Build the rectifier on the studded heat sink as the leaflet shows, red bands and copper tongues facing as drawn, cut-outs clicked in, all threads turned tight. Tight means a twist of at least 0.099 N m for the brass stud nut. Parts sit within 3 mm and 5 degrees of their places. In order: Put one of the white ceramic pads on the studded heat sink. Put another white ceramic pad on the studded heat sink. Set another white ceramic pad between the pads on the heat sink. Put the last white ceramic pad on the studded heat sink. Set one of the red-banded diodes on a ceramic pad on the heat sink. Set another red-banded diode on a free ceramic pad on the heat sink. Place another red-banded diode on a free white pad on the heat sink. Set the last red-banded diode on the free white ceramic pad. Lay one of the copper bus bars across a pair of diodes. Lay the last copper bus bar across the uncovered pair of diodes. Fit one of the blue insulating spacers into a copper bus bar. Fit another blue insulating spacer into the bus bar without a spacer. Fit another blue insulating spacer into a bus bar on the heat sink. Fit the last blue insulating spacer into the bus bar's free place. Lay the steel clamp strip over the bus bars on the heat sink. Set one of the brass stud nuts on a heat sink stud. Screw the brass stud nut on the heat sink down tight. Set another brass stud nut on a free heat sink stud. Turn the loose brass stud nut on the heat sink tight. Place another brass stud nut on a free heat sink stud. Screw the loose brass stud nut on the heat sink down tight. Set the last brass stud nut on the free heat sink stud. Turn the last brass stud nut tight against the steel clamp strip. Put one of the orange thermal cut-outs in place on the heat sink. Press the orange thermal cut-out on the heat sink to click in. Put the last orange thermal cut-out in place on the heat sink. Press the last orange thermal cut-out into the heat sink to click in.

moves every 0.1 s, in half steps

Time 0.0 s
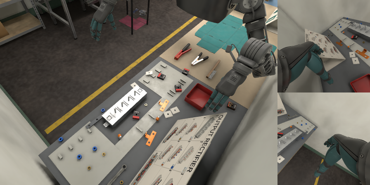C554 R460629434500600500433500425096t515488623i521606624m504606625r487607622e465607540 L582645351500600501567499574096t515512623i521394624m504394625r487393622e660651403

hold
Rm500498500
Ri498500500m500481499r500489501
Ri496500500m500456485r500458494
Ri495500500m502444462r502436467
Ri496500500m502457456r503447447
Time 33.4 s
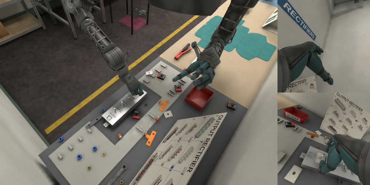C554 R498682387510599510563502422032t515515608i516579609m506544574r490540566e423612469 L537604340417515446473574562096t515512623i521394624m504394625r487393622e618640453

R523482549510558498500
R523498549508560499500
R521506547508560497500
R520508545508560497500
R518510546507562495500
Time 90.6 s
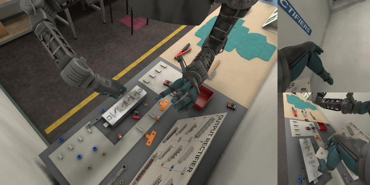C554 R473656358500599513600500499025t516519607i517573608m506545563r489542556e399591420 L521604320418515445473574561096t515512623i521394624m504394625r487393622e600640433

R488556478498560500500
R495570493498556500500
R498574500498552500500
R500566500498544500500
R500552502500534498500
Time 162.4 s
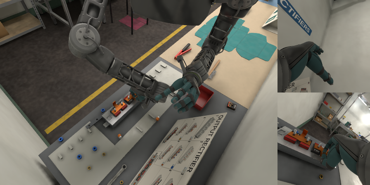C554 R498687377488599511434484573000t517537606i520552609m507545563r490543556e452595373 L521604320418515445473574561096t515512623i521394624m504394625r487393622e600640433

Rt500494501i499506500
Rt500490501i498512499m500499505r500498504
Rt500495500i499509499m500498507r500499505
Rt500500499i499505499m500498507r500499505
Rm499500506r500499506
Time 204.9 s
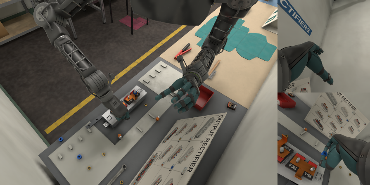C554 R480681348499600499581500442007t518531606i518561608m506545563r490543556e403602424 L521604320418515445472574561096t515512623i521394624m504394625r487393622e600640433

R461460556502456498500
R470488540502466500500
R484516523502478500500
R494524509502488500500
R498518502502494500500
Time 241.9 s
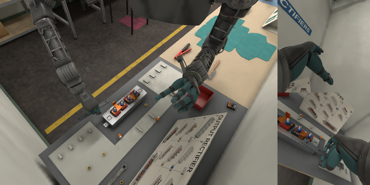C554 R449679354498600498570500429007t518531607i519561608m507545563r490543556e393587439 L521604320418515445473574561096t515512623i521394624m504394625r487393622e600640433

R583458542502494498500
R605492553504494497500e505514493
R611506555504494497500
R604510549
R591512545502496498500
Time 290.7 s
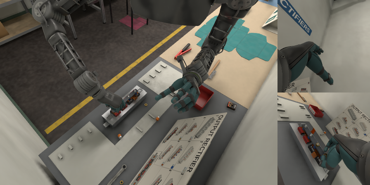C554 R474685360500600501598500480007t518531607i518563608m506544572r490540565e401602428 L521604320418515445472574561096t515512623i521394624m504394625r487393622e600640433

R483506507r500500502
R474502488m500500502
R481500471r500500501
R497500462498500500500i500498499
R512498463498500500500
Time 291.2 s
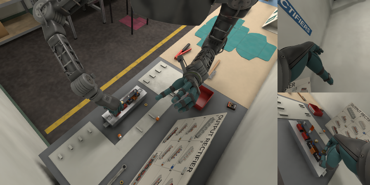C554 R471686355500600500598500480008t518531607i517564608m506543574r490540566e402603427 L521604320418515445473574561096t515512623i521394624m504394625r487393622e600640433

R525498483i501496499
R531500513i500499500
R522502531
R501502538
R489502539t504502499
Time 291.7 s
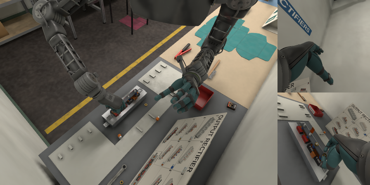C554 R474685360500600500598500481008t516530607i518562608m506543574r490540566e402603427 L520604320418515445472574561096t515512623i521394624m504394625r487393622e600640433

R479502518t504503498
R470500489t501501499
R478498469
R497498462
R512498463i500497499
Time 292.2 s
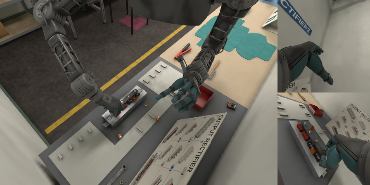C554 R471685355500600500598500481007t518532606i518564609m506543574r490540566e402603428 L521604320418515445473574561096t515512623i521394624m504394625r487393622e600640434

R524498484
R531502513e501500494
R522502531
R503500538
R491504538
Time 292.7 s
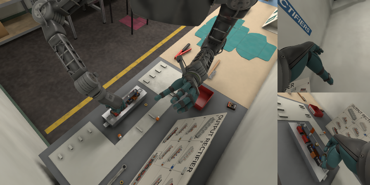C554 R474685360500600500598500481008t517530607i518563608m506543574r490540566e402603427 L520604320418515445472574561096t515512623i521394624m504394625r487393622e599641433

R478502516t503502499
R469498487t501501500
R478498469
R497500462t499500500i500499500
R510498464
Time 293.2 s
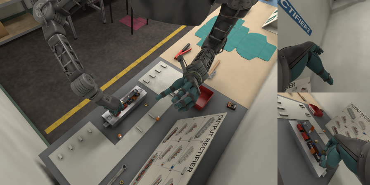C554 R471685355500600500598500481007t518532606i518564608m506543574r490540566e402603427 L521604320418515445473574561096t515512623i521394624m504394625r487393622e600641434

R524498484i500497499
R531502515
R524502530i500500499
R503502540t502501500
R489504541t506502499
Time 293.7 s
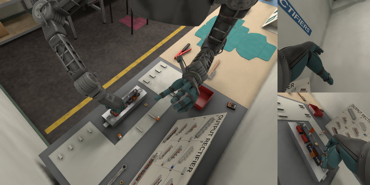C554 R474685359500600500598500481008t516530607i518563607m506543574r490540566e402603427 L520604320418515445472574561096t515512623i521394624m504394625r487393622e600641433

R479504520i500500501
R470500489
R478498469t499500500
R498500464
R512498465i500497499e511504470
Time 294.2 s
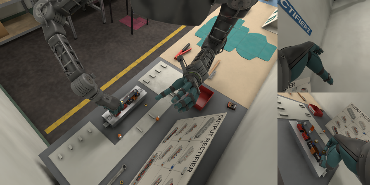C554 R471686356500600500598500481007t518531606i518564609m506543574r490540566e402603427 L521604320418515445473574561096t515512623i521394624m504394625r487393622e600641434

R524498484i500496498
R528500511i500499499
R522502531
R503502538
R491502538t504502499
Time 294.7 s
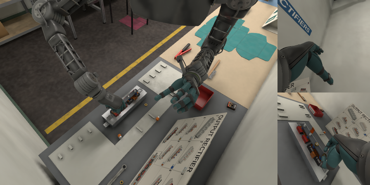C554 R474685360500600500598500481008t516530607i518563608m506543574r490540566e402603427 L520604320418515445472574561096t515512623i521394624m504394625r487393622e600640433

R479502518t504502498
R469500487t502501499
R478498467t500501500
R497498462t499500500
R512498463
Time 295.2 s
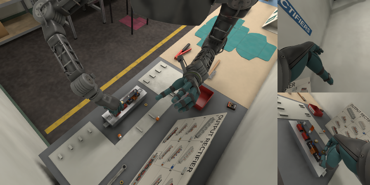C554 R471685355500600500598500481007t518532606i518564608m506543574r490540566e402602427 L521604320418515445473574561096t515512623i521394624m504394625r487393622e600640434

R524500486i500497499
R531502515i500499500
R522502531
R503502540t502501500
R491504540t505501499
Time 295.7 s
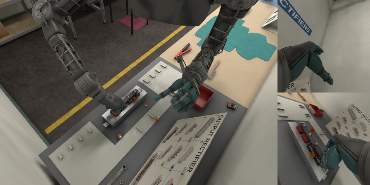C554 R474685360500600500598500481008t516530607i518563608m506543574r490540566e402603427 L520604320418515445472574561096t515512623i521394624m504394625r487393622e600640433

R479502520t505502499
R469498487t501501500
R478498467
R495500460t499500500
R511498461e511506470
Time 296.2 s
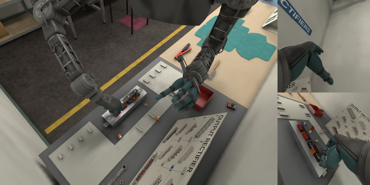C554 R471686356500600500598500481007t518532606i518564608m506543574r490540566e402603427 L521604320418515445473574561096t515512623i521394624m504394625r487393622e600640434

R523498482i500497499
R531500515
R524502532
R503502538
R489504541t506502499
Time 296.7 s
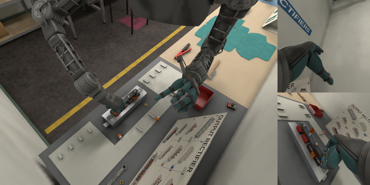C554 R474685359500600500598500481008t516530607i518563608m506543574r490540566e402603427 L520604320418515445472574561096t515512623i521394624m504394625r487393622e599641433

R477504518t505503499
R469500487t501501499
R480498467t499500500
R497498462
R510496464
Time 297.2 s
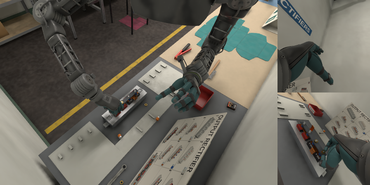C554 R471685355500600500598500481007t518531606i518564608m506543574r490540566e402603427 L521604320418515445473574561096t515512623i521394624m504394625r487393622e600641434

R524498486
R531502515
R524502530
R503502538
R493504542t505502498
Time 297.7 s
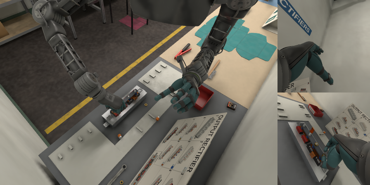C554 R474685359500600500598500481008t516530607i518563608m506543574r490540566e402603427 L520604320418515445472574561096t515512623i521394624m504394625r487393622e600641433

R495504527t505502498
Rt502501499
Rt500500501
Rt499500500
R496500501
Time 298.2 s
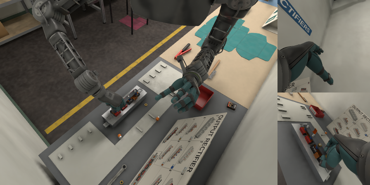C554 R474685361500600500598500481007t518532606i518563608m506543574r490540566e401602430 L521604320418515445472574561096t515512623i521394624m504394625r487393622e600641433

R483500493
R473500483e497490494
R483498471
R495498460i500499500
R508498456
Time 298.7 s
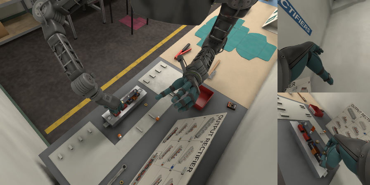C554 R471686356500600500598500481007t518532606i518564608m506543574r490540566e402602427 L521604321418515445473574562096t515512623i521394624m504394625r487393622e600640433

R522498476
R531500513
R522500533
R505502538
R491504540t506501499
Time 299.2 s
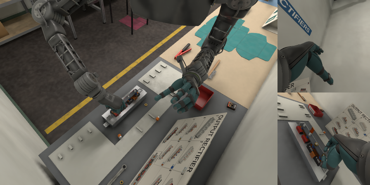C554 R474685359500600500598500481008t516531606i518563608m506543574r490540566e402603427 L520604320418515445472574561096t515512623i521394624m504394625r487393622e600640433

R479504520
R470500489
R478498467t499500500
R497498460
R509496458
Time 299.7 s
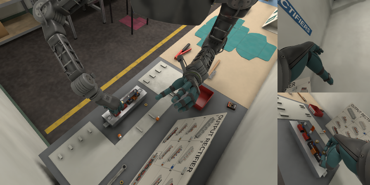C554 R472685356500600500598500481008t518531606i518564608m506543574r490540566e402602427 L521604320418515445473574561096t515512623i521394624m504394625r487393622e600640434

R522498478i500497499
R531502515
R524502532
R503502538
R489504541t506502499
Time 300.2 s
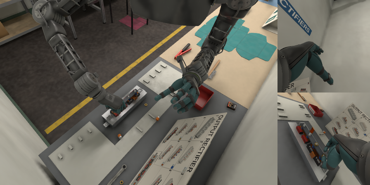C554 R474685359500600500598500481008t516530607i518562608m506543574r490540566e402603427 L520604320418515445472574561096t515512623i521394624m504394625r487393622e600640433

R477502520t505503499e486484515
R469498487t502501500
R478498467t499500500
R497500460
R508498456
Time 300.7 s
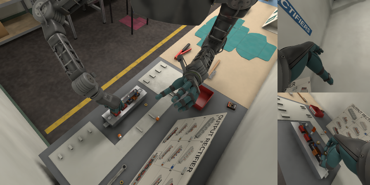C554 R472686357500600500598500481007t517531606i518564608m506543574r490540566e402602427 L521604321418515445473574562096t515512623i521394624m504394625r487393622e600641434

R518496466i499499501
R528500509
R522502535
R503502540
R489504541t506501499
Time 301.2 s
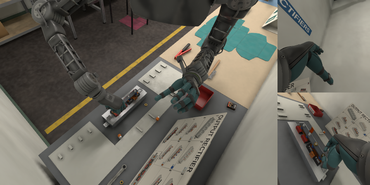C554 R474685357500600499598500481008t513530607i518563608m506543574r490540566e402603427 L520604320418515445472574561096t515512623i521394624m504394625r487393622e599641433

R478504522t506502499
R470500491
R480498467t500501500
R497498460t499500500i500499499
R508496456
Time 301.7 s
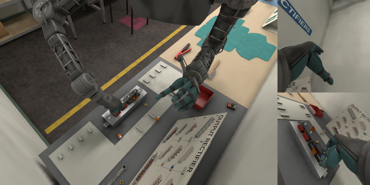C554 R472685356500600500598500481007t518532606i518564608m506543574r490540566e402602427 L521604321418515445473574561096t515512623i521394624m504394625r487393622e600641434

R522498476
R531502513
R522502533
R503502540
R489504541t506501499e486484525
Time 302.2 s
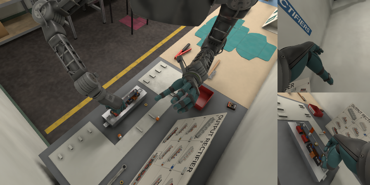C554 R474685359500600500598500481008t515530607i518563608m506543574r490540566e402603427 L520604320418515445472574561096t515512623i521394624m504394625r487393622e599641433

R477502520t506502498e489484516
R469498487t502501499e494490503
R480498469t499500500
R495500460
R509498458
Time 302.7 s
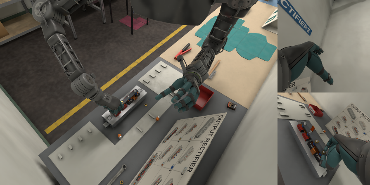C554 R471686356500600500598500481007t518531606i518564608m506543574r490540566e402602427 L521604320418515445473574561096t515512623i521394624m504394625r487393622e600640434

R523498480i500497500
R531502515
R522502533
R503500538
R489504539t506502499
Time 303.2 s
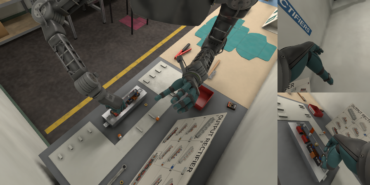C554 R474685359500600500598500481008t516530607i518562608m506543574r490540566e402602427 L520604320418515445472574561096t515512623i521394624m504394625r487393622e600640433

R477504518t505503499
R470500489t502501500
R480498469t499500500
R495498460t499500500
R508496456
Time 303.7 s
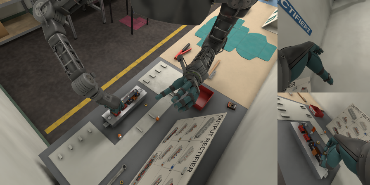C554 R472686357500600500598500481007t518531607i518564608m506543574r490540566e402602427 L521604321418515445473574562096t515512623i521394624m504394625r487393622e600640433

R519496468
R528500511
R522502535
R503502540e487488519
R494504536
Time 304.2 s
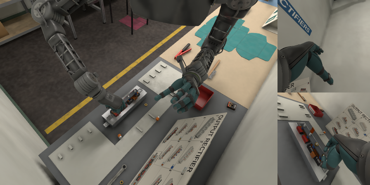C554 R474685360500600500598500481007t516530607i518562608m506543574r490540566e402602427 L520604320418515445472574561096t515512623i521394624m504394625r487393622e600640433

R492502510t504502498
R490498479t501501499
R494498477
hold
hold
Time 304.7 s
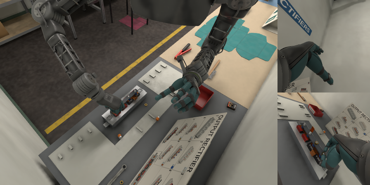C554 R473685358500600500598500481006t518532606i518562608m506543574r490540566e402602427 L521604320418515445472574561096t515512623i521394624m504394625r487393622e600641433

hold
hold
hold
hold
R500500500500490500500t500498501i500501500
R500500500500480500500
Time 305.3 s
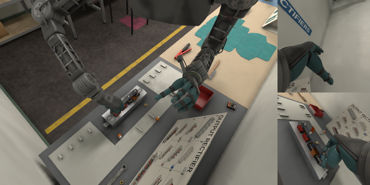C554 R473685358500600500598500481006t518532606i518562608m506543574r490540566e402602426 L521604320418515445472574561096t515512623i521394624m504394625r487393622e600641433

R502500500500466500500
R502500500500456500500
R502500500500450500500
R502500500500448502500
R502500500500448502500
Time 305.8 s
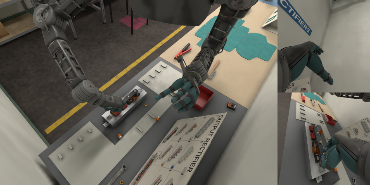C554 R473685358500600500597500523008t518530607i518563608m506543574r490540566e406604418 L521604320418515445472574561096t515512623i521394624m504394625r487393622e600641433

R502502502500452500500
R500500500500466500500e515498469
R500500500500478502500t499505500i500495500
hold
R502502502502496500500i501495500
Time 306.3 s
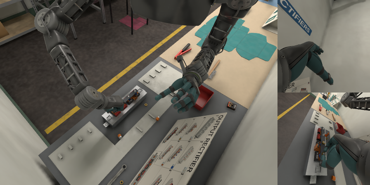C554 R473685358500600500587500550004t517533607i518560608m506543574r490540566e409604411 L521604320418515445472574561096t515512623i521394624m504394625r487393622e600640433

Rt500501500i501494500
R500500500t500498499i500499499
Rt501507495i501491494m500500498r500500499
Rt502516490i503484489m500500497r500500497
Rt504523486i505480485m500500497
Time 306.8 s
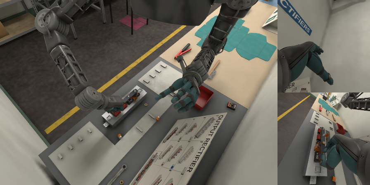C554 R473686358500600500587500550002t517533606i518558608m506543573r490540566e410604411 L521604320418515445472574561096t515512623i521394624m504394625r487393622e600640433

R500500500500502500500m500500497r500500497
R498500500500508500500t503523485i505478484m500500497r500500497
R498500500500514500500m500500497
R500500500500518500500m500500497r500500497
R500502500500518500500m500500497r500500497
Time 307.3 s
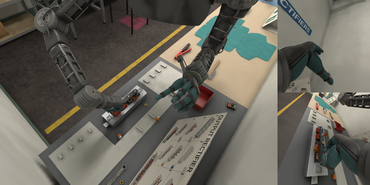C554 R473685358500600500591500542001t516534607i518558608m506544568r490540561e408604413 L521604320418515445472574561096t515512623i521394624m504394625r487393622e600640433

R498502498500518500500
R498502498500518500500t505523484m500500497r500501497
R498502498498518500500
R498502498498518500500
R498502498500520500500m500501498r500501499
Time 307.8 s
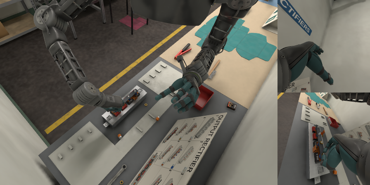C554 R473685358500600500596500527001t515535607i519558608m506544564r490541557e406604417 L521604320418515445473574561096t515512623i521394624m504394625r487393622e600640433

R498502498500520500500
R498502498500518500500
R498502498500516500500
R498502498500512500500
hold
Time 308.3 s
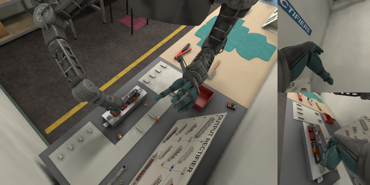C554 R473685358500600501599500513002t515535607i519558608m506545563r490542556e405604420 L521604320418515445473574561096t515512623i521394624m504394625r487393622e600640433

hold
R498502498498508500500
R498502498498516500500
R498502498500518500500
R497502496500518500500
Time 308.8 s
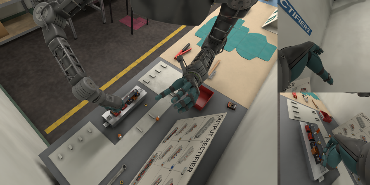C554 R473685358500600500600500504002t515535607i519558608m506545563r490542556e404603422 L521604320418515445472574561096t515512623i521394624m504394625r487393622e600640433

R497502496500518500500e492492510
R497502496500520500500
R497502496500520500500
R497502496500518500500
R495502497500518500500
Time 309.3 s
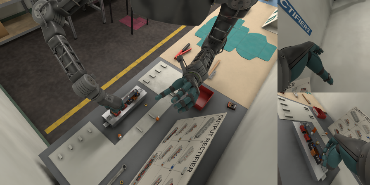C554 R473685358500600500599500489002t515535606i519558608m506545563r490542556e402602425 L521604320418515445473574561096t515512623i521394624m504394625r487393622e600640433

R495502497500518500500
R497502496498512500500t508523484i505477483r500501500
hold
hold
R500500498500500500500
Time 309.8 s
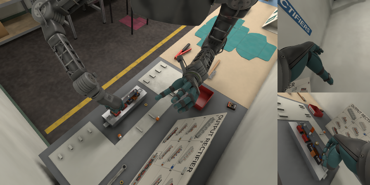C554 R473685358500600500598500481002t514535607i519558609m506545563r490543556e402602427 L521604320418515445472574561096t515512623i521394624m504394625r487393622e600640433

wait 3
R500500500500500500500
Rt509524484
hold
hold
Rt509523485i504478484
R500500498t505512493i502488493
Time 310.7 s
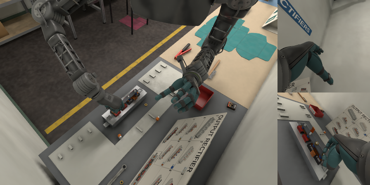C554 R473685358500600500598500482002t514534607i519558609m506545563r490543556e402602426 L521604320418515445472574561096t515512623i521394624m504394625r487393622e600640433

R497500496500506500500t500499500i499500500
R495502497t499498500i499503500
Rt499495501i499505500
Rt500493501i499507499m500499503r500499503
Rt502497500i499506499m500499507r500498506
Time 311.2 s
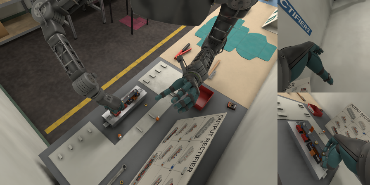C554 R473685357500600500598500479008t514530608i519562609m506544563r490543557e402602427 L521604320418515445472574561096t515512623i521394624m504394625r487393622e600640433

Rt503499499i499503499m500499508r500497507
Rt503501499i499500500m500500506r500498506
Ri500499500m500500505r500499504
R500498502i500499500
hold
